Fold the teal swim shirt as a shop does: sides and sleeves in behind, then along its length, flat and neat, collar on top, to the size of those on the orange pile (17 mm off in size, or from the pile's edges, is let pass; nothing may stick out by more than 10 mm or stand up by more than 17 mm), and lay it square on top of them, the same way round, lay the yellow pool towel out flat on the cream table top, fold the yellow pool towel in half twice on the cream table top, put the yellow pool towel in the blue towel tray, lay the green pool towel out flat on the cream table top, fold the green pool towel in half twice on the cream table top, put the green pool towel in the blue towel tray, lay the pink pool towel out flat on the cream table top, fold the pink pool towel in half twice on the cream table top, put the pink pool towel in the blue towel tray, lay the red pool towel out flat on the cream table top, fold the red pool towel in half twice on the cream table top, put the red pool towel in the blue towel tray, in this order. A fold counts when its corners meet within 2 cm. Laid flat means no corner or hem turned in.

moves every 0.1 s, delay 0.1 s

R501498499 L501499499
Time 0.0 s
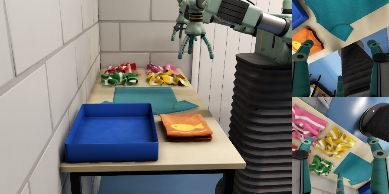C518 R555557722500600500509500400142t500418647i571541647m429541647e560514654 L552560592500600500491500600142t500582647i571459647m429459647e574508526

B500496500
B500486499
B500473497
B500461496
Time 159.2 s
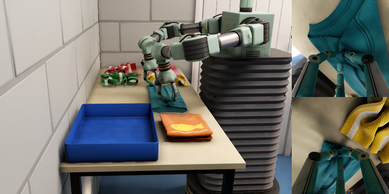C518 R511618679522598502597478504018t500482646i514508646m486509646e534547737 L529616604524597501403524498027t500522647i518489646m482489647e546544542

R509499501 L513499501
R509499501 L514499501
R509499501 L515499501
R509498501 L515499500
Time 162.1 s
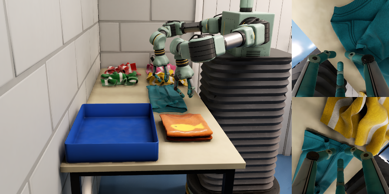C518 R524612680516599502599483504027t500479646i519510646m481511646e538545745 L548611604520598501402520498027t500522647i518489646m482489647e551544535

R504482481500503504500 L486485495500507504500
R504478477500504505500 L483483494500508506500
R505476474500504505500 L481481494500509506500
R506475472500504505500 L479479493500509507500
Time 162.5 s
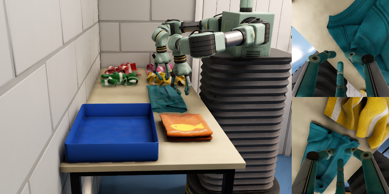C518 R524607674512599501599488501027t500479646i519510646m481511646e536544742 L543606602515599500401515505027t500522647i518489646m482489647e550540535

R506474471499504506500 L478478493500509507500
R506473471499505506500 L478478493500509507500
R506474472500505506500 L479478493500510507500
R506475473500504505500 L480480494501509507500
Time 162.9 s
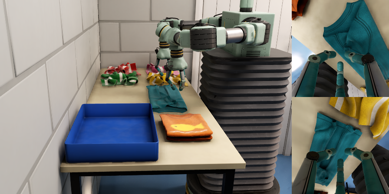C518 R526599665506600501600494496027t500479646i519510646m481511646e532540735 L536600600508600499402508515027t500522647i518489646m482489647e551533534

R505478476500504505500 L482481494501508506500
R505481479500503504500 L484484495500507505500
R504484484500503503500 L488486496500506504500
R503489490
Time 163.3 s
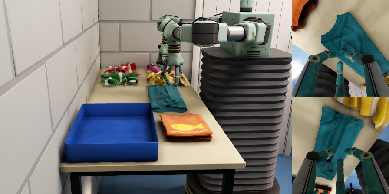C518 R527592657501600501600499492027t500479646i519510646m481511646e529536728 L529594598502600499403502524027t500522647i518489646m482489647e552529533

R502494495499501501500 L497494499
hold
hold
hold
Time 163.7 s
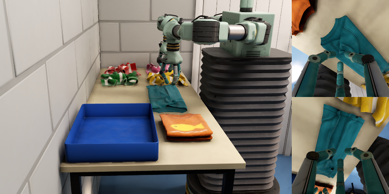C518 R527591655500600500600500491027t500479646i519510646m481511646e529535725 L528593598500600500404500526027t500522647i518489646m482489647e552527532

R503499495500502500500t500497500i502502500m498501500 L497499498500499500500t500502500i502499500m498499500
R505499489500505500500 L493499495500497499500
R508499481500507500500t500498500i502501500 L488499492500496498500t500502500i502499500
R509499477500509500500 L486499490500495498500
R511499473500511500500 L483500489499494498500
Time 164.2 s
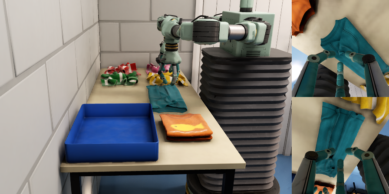C518 R528591653500600500599500487032t500476646i520512646m480512646e528535722 L526593596501600500403501524031t500523647i520488647m480488647e552527532

R512499471500512500500 L482500488499493498500
R513500468500514500500 L480500488499492498500
R513500466500515500500 L479499487500491498500
R514501464500516500500 L479500487500491498500
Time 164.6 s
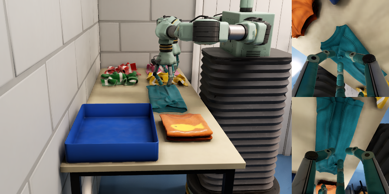C518 R531591643500600500597500474032t500476646i521512646m479512646e526537713 L520593592504600499402504517031t500524647i520488647m480488647e552527532

R514501462500516500500 L479500486500490498500
R514501461500517501500 L480501487499490498500
R514501461500518500500 L480501487499490498500
R514502461500519500500 L482502488499490498500
